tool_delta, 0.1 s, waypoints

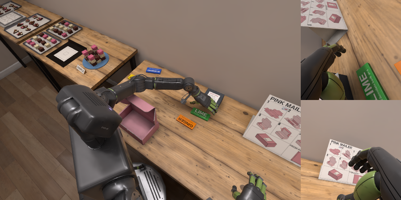R 296 745 147, 25 76 60, 69 -57 44, 64, tips 16 7 125, 21 86 125, 4 86 125, -13 86 122, -27 89 109. L 262 953 625, 12 98 14, -83 2 56, 96, tips 15 32 111, 22 -125 111, 4 -126 112, -13 -127 108, -29 -122 88. Base. Camera 1842, -6 80 60, 100 8 0

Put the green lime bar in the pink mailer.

R500500500t501500499i500500500m500500500r500500500l500500500 L505502544500500499500t500500499i500500500m500500500r500500500l500500500 B500500500
